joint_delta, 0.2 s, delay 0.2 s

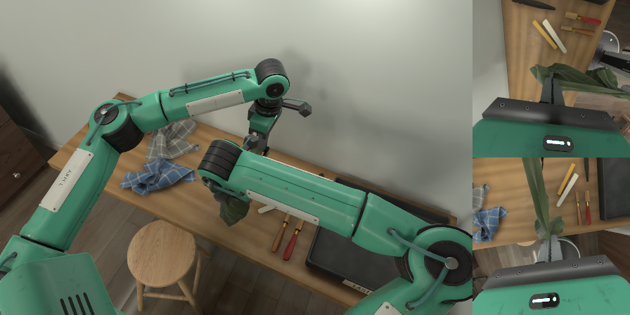R joints 119 22 -95 113 -78 85 -91, 487 -13 239, 26 0 -96, 1 -100 0, 3. L joints 102 7 -84 62 102 -105 -33, 666 -9 240, -9 -1 -100, -100 0 9, 2. Torso joints 580. Base. Camera 133 -191 927, 53 26 -80, 44 -90 0

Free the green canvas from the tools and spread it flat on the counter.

R498499498503497498503497 L497502499504496505501498 B500500500
